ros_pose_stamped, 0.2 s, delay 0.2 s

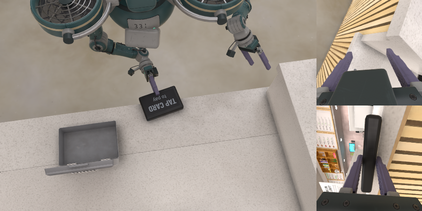R 292 21 15, 98 21 0, 0 0 -100, 30. L 294 458 177, 37 50 -78, 67 44 60, 80. Camera 908 -19 1302, -40 3 -92, 13 99 -3
right_pose: {position: {x: 0.2917, y: 0.0211, z: 0.0152}, orientation: {x: -0.550, y: 0.446, z: -0.446, w: 0.548}}
right_gripper: {position: 0.0297}
left_pose: {position: {x: 0.2937, y: 0.4577, z: 0.1770}, orientation: {x: 0.418, y: 0.846, z: 0.326, w: 0.060}}
left_gripper: {position: 0.0800}

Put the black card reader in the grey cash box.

right_pose: {position: {x: 0.2940, y: 0.0218, z: 0.0308}, orientation: {x: -0.552, y: 0.446, z: -0.445, w: 0.546}}
right_gripper: {position: 0.0004}
